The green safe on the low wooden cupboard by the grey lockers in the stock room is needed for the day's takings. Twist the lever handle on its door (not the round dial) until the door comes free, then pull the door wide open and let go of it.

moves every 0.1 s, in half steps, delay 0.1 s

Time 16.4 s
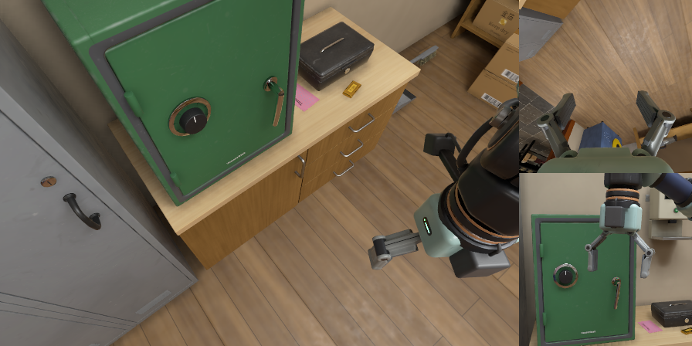C560 R546602277496600495600504505096e598568333

hold
R496500509501500503500
R492500523501498507500
R481500551505496513500
R471500579511494520500
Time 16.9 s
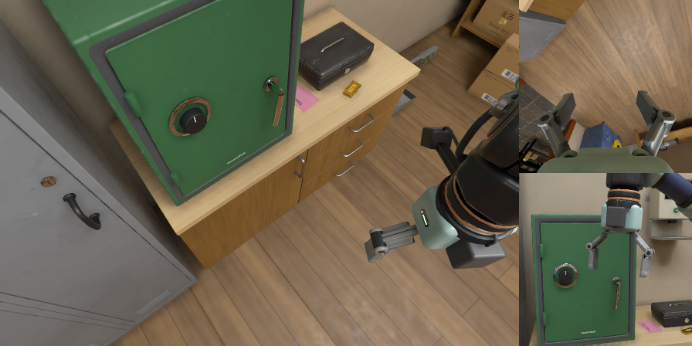C560 R544602282491600497599510507096e600570336

R461500601515490524500
R459500611518488528500
R457498614523488528500
R458498613526490525500
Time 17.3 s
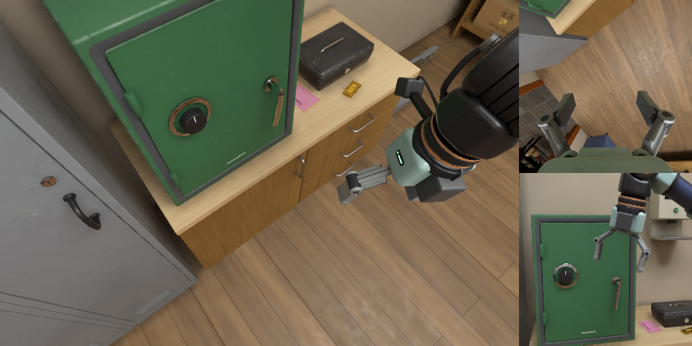C560 R536602305472596507595526517096e606575346

R456498616529488524500
R457498614532488521500
R458498617537488519500
R457496614540488518500
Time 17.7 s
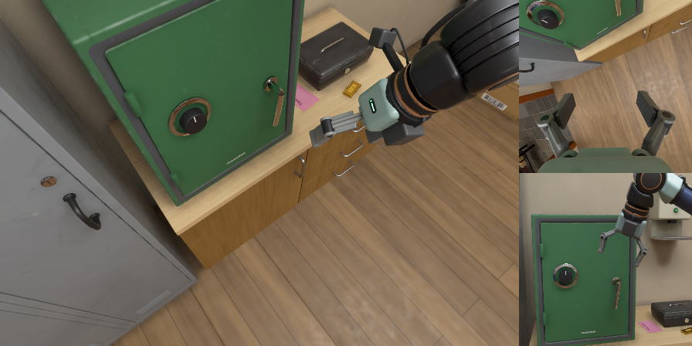C560 R526601330457587524588535532096e612577354

R460496613542488514500
R458496617543486511500
R459496609542488508500
R463496602541490506500
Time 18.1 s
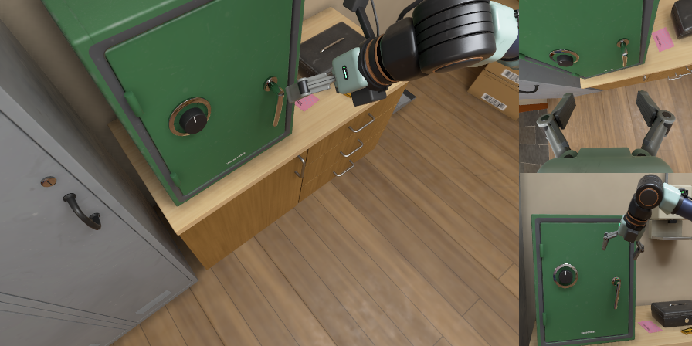C560 R518600354447573544581529550096e616578359

R473498578533492504500
R483500552523496502500
R489500528515498500500
hold
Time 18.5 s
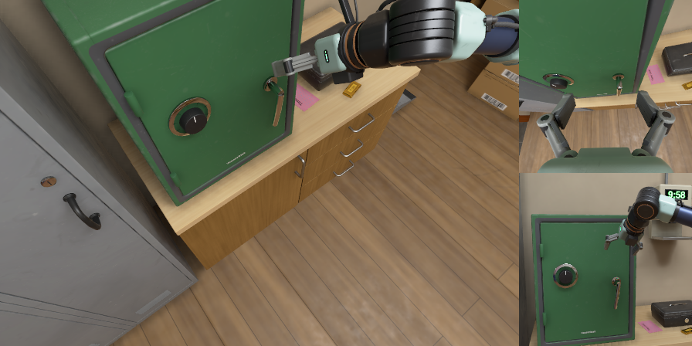C560 R513600367444563554579520558096e616578360

R499500502
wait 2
R500504500
R500512500e502512501
R500522500e502526501
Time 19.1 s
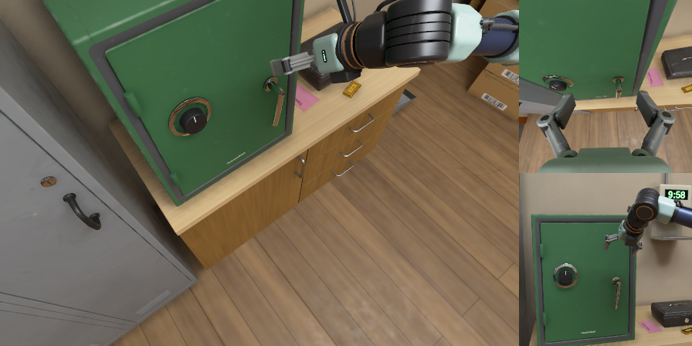C560 R513601367444563554579520558096e617579360

R500534500e500538500
R500542500e502542501
R500552500e502542501
R500550500e504542502
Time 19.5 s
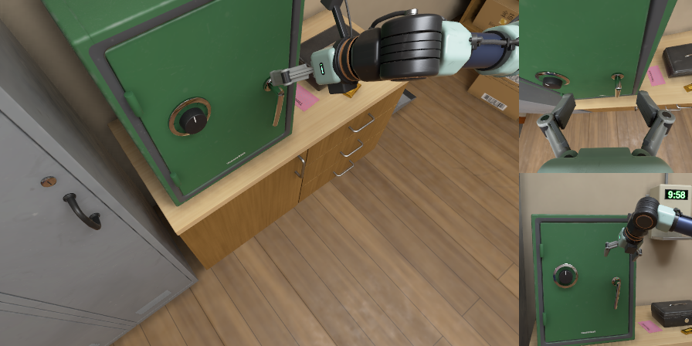C560 R513609367444563554579520558096e617587360

R500544500e502542501
R500540500e502542501
R500542500e502542501
R500542500e502542501
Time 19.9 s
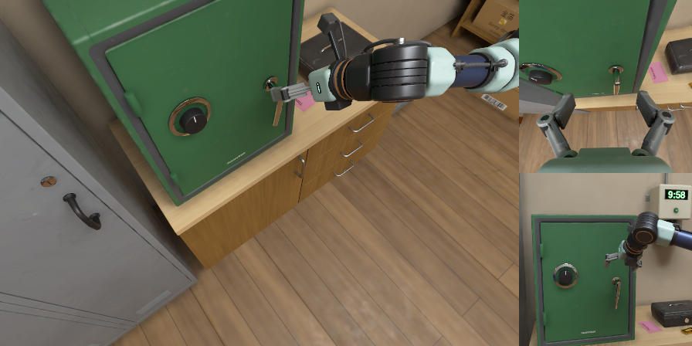C560 R513619367444563554579520558096e617597360

R500542500e500542500
R500542500e500542500
R500542500e500542500
R500542500e500542500
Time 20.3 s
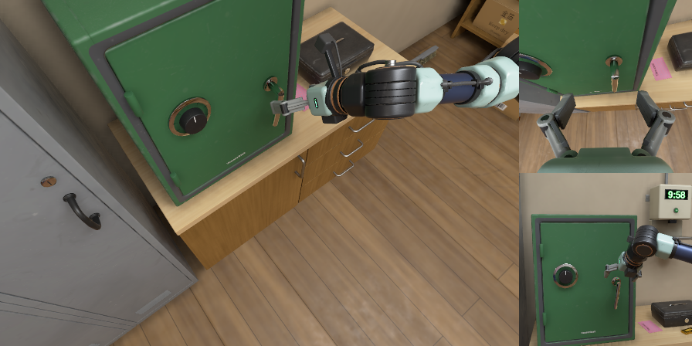C560 R513628367444563554579520558096e617606360

R500540500e500542500
R500538500e500542500
R498540499e500542500
R498544499e500542500
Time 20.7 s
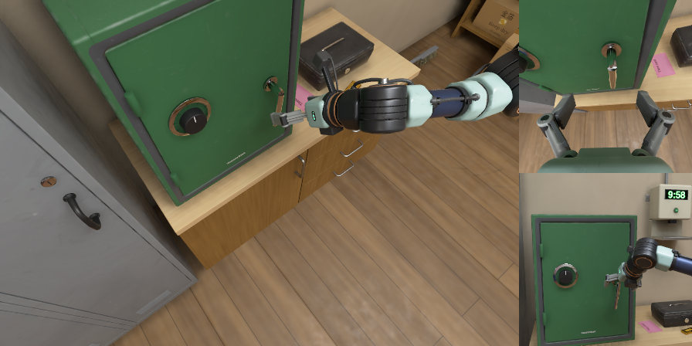C560 R513637367444563554579520558096e617615360

R500542500e502542501
R500536500e502542501
R500530500e500542500
R500518500e500530500
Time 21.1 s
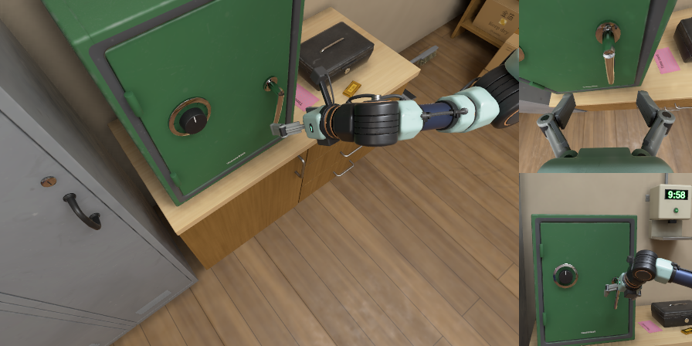C560 R513646367444563554579520558096e617624360

hold
R500502500
hold
hold
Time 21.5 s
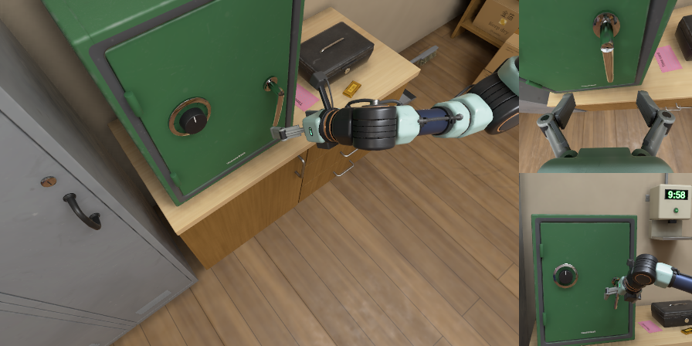C560 R513647367444563554579520558096e616625360

R499502502500500500476
R490506513
R479512528500500500460
R467516544499500502460
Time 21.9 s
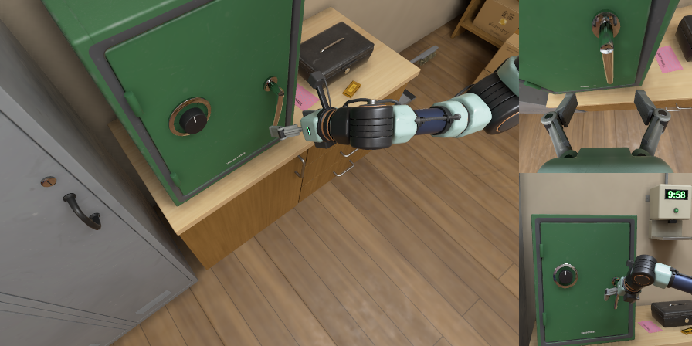C560 R511648370444563554579520558079e615625360

R463520553497500501460
R469516543498500499464
R478510530500500500460
R489508515500500500463
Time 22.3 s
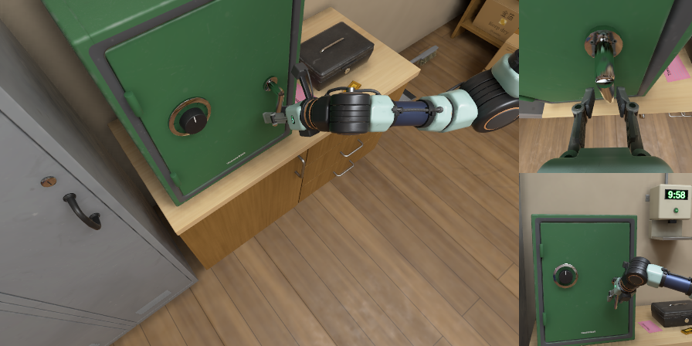C560 R505652379445564554579520557024e611624361

R489504506498498504500
R483498499495498511500
R478496495489500519500
R472494489481500527500
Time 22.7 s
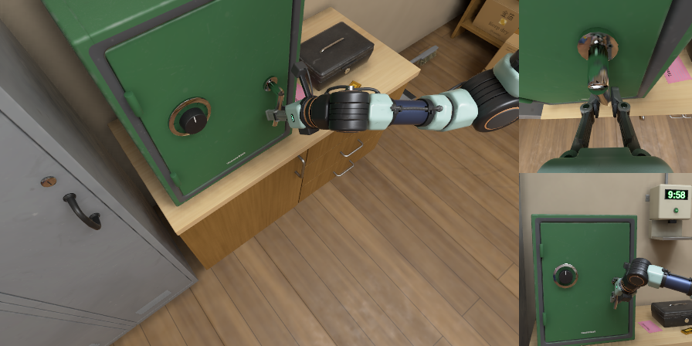C560 R505652379443563553579524557017e612625361

R468492488476498533500
R466488487475498537500
R466486487474498539500
R466482487471498540500
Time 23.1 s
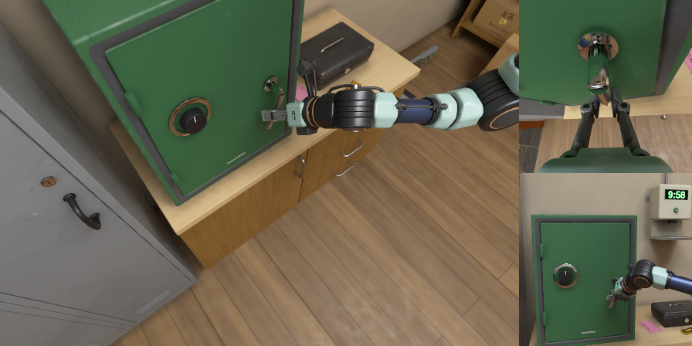C560 R501651377430557544571548551017e616625362

R468480488473498540500
R470478489473500540500
R470476489473500540500
R472474489473498540500
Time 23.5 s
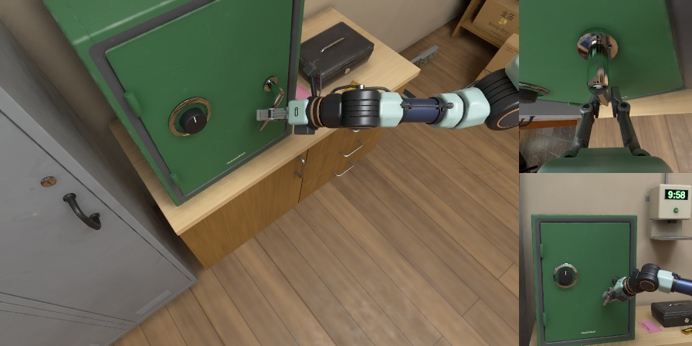C560 R498648375419546535558571541017e621626363

R474472490473498540500
R475470493474500539500
R476468494474500539500
R478468495476500539500
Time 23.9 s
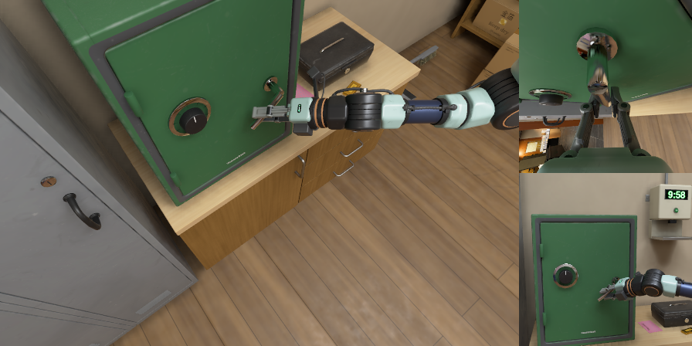C560 R496645373410532528540588527017e624626363

R480468495476500538500
R486472492482500529500
R493478486488502521500
R501482470493506515500
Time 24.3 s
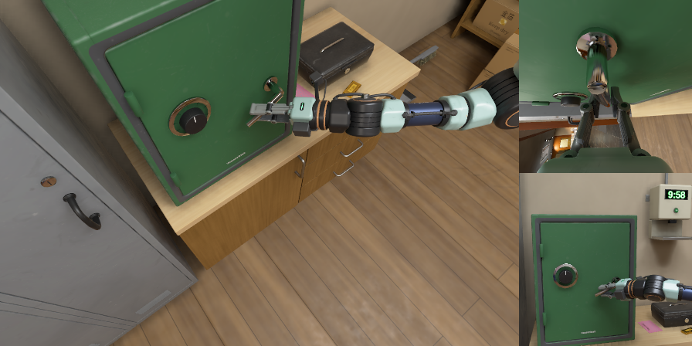C560 R495642372406520527526595517018e625626363

R512486450499510508500
R520490421500512504500
R520492408499514502500
R510492406499516502500
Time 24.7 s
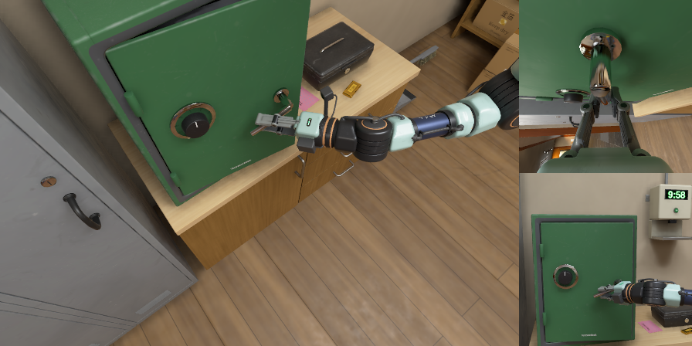C560 R500642359410520539528594517016e624626362

R503494401501518503500
R496494393502520501500
R487496389501520498500
R478498393501520494500
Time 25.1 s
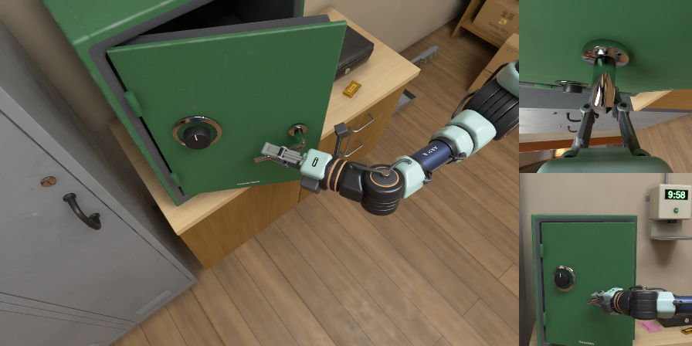C560 R501641338418521553533593513016e610624352

R469500398500520491500
R467502413499518493500
R468502431499516493527
R476502456499510493500
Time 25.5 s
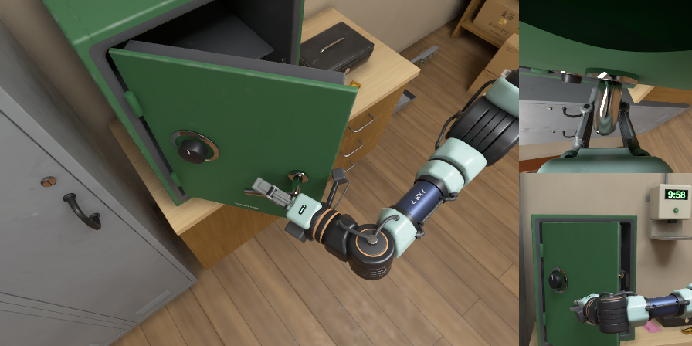C560 R496641319428525565539592508016e593613333

R484502473498506495500
R495502487
hold
hold
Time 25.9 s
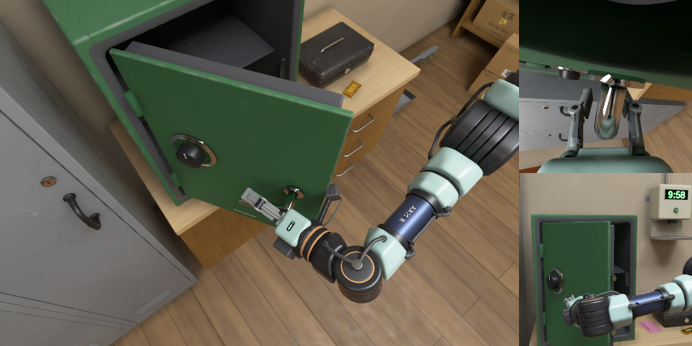C560 R494642316431527567542591506043e588609328

hold
hold
hold
R518490489
R539482476
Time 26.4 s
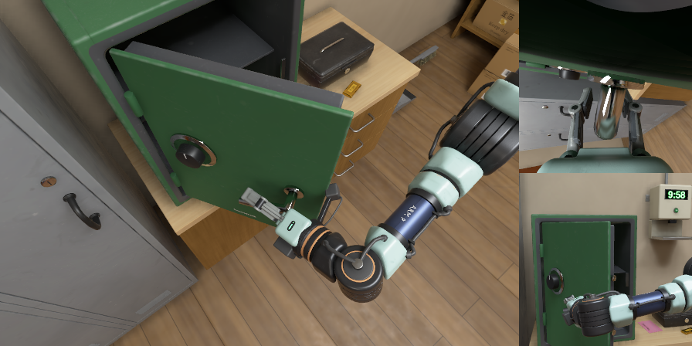C560 R494642316431527567542591506043e590610328

R564474465496494498500
R576468462493486497500
R585468464487480494500
R584468465485474495500
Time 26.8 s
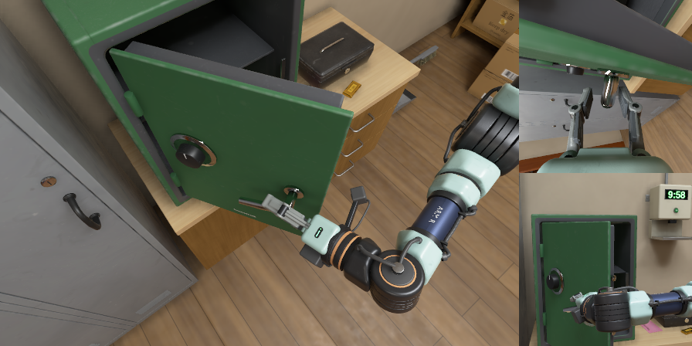C560 R508635308426532560543590505043e602617333

R585470473483472494500
R589474483481470494500
R584480509483470494500
R578486537483470494500
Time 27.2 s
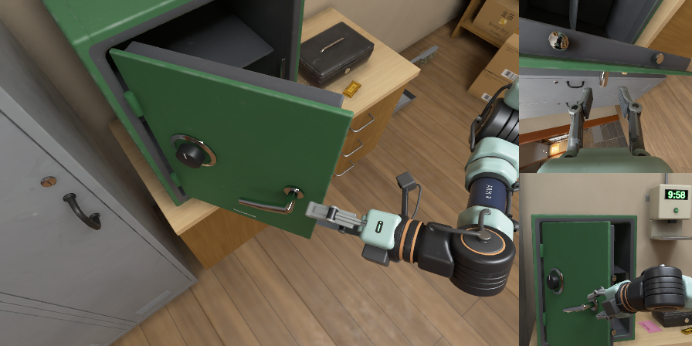C560 R527629303418542538547588502043e616624347

R560494567482472492500
R543498585482472492500
R519500594484472493500
R497500593483470494500
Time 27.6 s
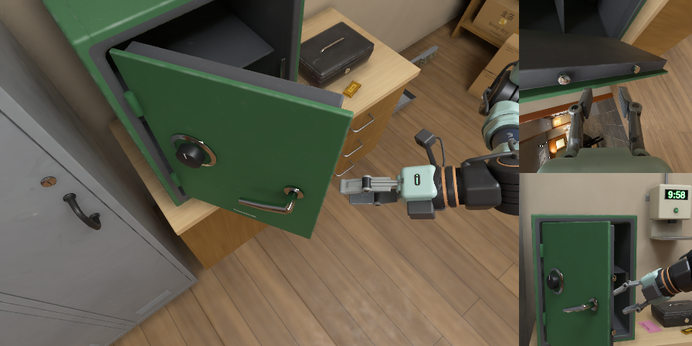C560 R539628318415551513552586501043e632625371

R466500579481470494500
R442500561481472494500
R425496534483474494500
R426496513486478496500
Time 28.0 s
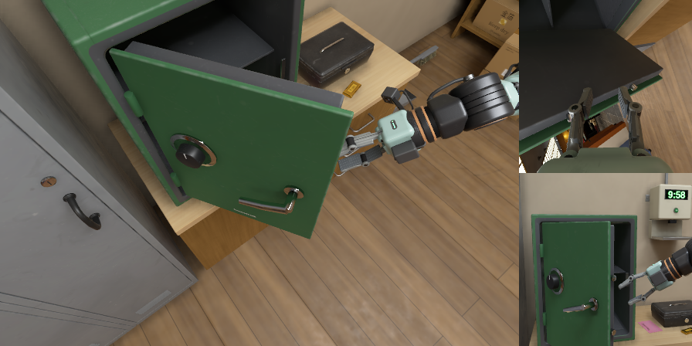C560 R530628333418556487556583501043e641624369

R444498488490484498500
R466500465495490498500
R481500445495494496500
R479500431497494497500
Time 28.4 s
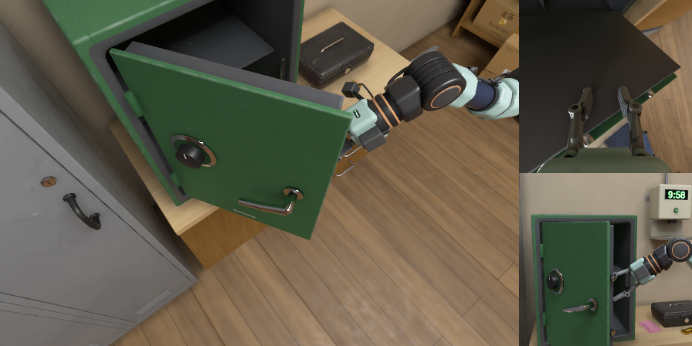C560 R520628329421556474558582502043e631626365

R472500417497494497500
R466500410496492494500
R458498404496492494500
R452498408495492496500
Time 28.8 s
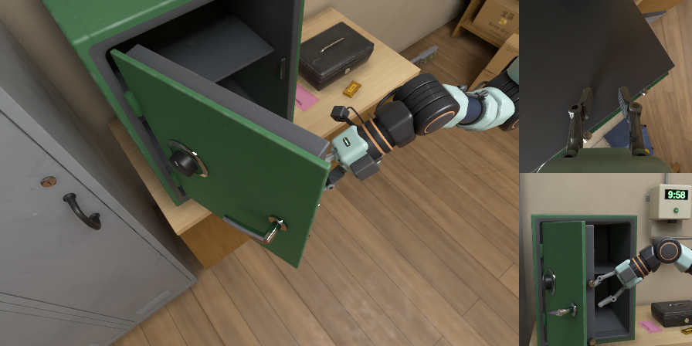C560 R513628311425558469561579503043e617625359

R450498416495492496500
R449498429496492494500
R452498441498494495500
R456498452497494497500
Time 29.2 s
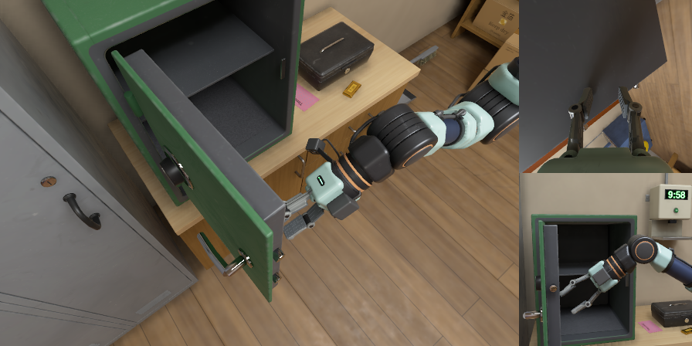C560 R502627294429560464563577504043e603622350

R462498463
R467498472498496499500
R477500479499498497500
R486500487499498497500
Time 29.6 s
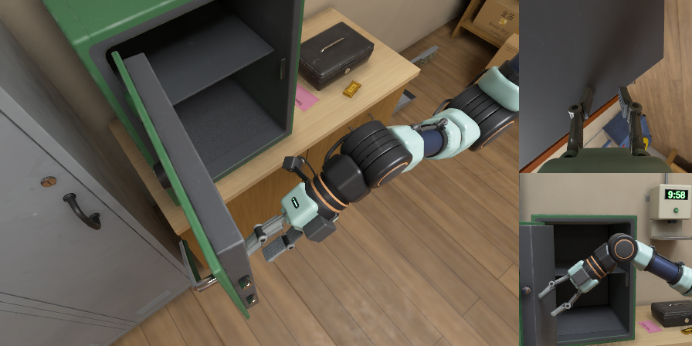C560 R495627286431561461565576505043e596618345

R494500495
hold
hold
R517490512499500502504
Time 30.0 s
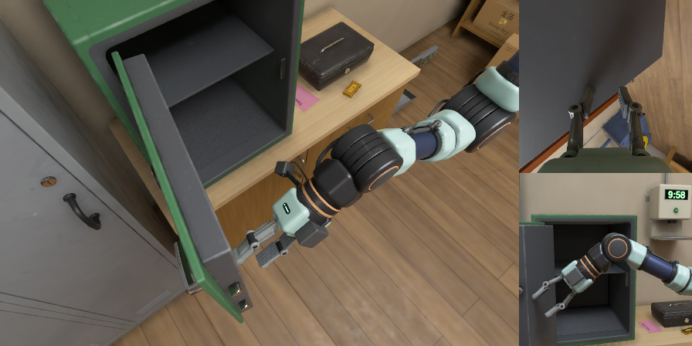C560 R493627285432562460565576506043e595618345

R538480524499502502528
R561472534
R571466537500500500540
R570466538501500498532
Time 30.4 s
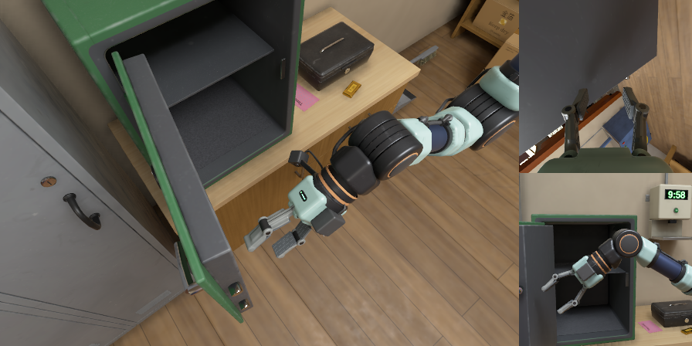C560 R503622290431561461565576505070e603621349

R567470537
R548478526
R530484516
R514492508
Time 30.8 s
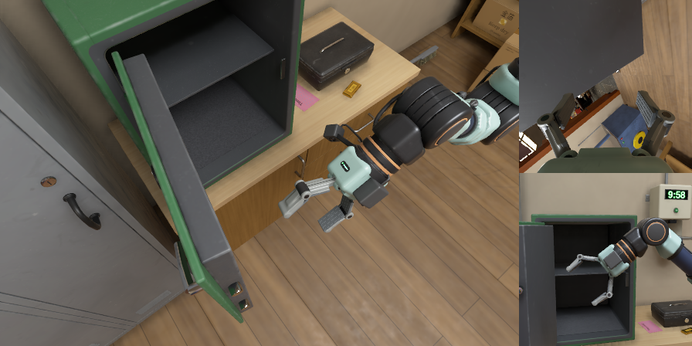C560 R515617297431561461565576505095e609624353

hold
R500500500
hold
hold
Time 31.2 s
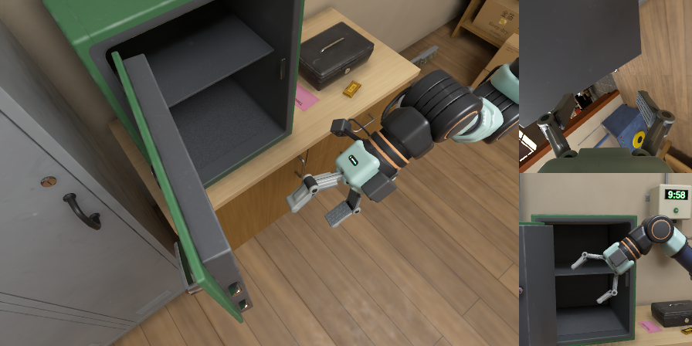C560 R516616298432561461565576505095e610624353

hold
hold
hold
hold
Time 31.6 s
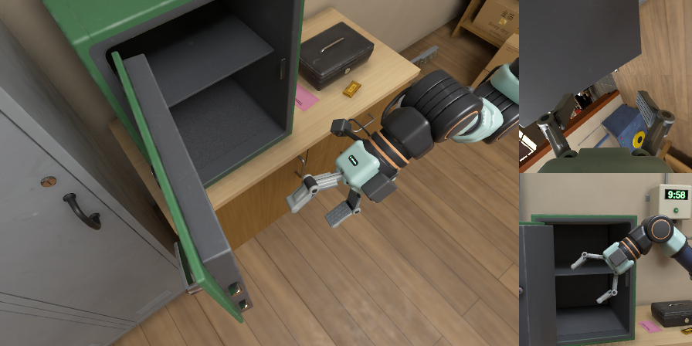C560 R516616298432561461565576505095e610624353

hold
hold
hold
hold
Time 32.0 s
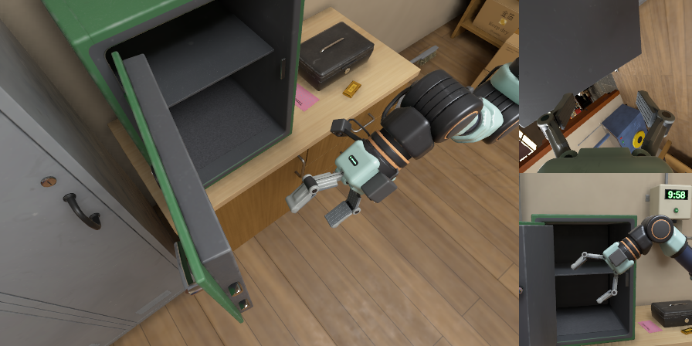C560 R516616298432561461565576505095e610624353

done
